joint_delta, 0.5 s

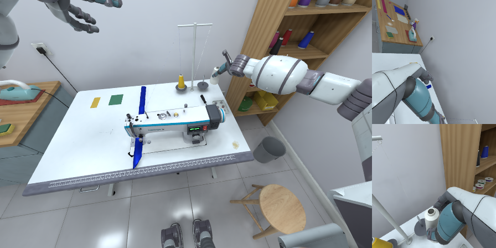R joints 88 57 -82 90 33 -45 119, 898 -359 232, 49 45 -75, 67 -75 -2, 41, tips 21 27 153, 30 88 154, 6 89 154. L joints 95 49 -49 126 -131 98 -26, 710 156 604, 68 -59 -43, -43 -80 41, 119, tips 21 14 152, 30 -130 154, 6 -130 154. Torso joints 513. Base. Head -10 54. Camera 164 -13 716, 58 -10 -81, -18 -98 0

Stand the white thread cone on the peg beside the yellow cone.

R540355486275570564404485t502522495i500486497m500492498 L500501501501501499500500t500500500 B500500500 E499500
